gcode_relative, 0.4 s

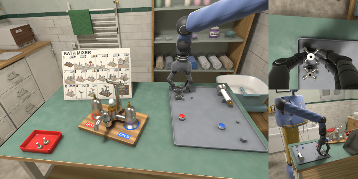R 869 -397 38, 1 0 -100, -52 -85 0, 35, tips 0 -29 176, 15 28 178, -15 28 178. Base. Camera 227 148 552, 78 -31 -54, -40 -92 -6

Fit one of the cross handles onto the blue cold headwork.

G91 G1 X-13.0 Y29.9 Z47.0 A0.1 B-0.1 C1.9 S19.8
M100 (thumb) 0.0 1.8 0.1
M100 (index) 0.0 -1.5 0.0
M100 (middle) 0.0 -1.3 0.2
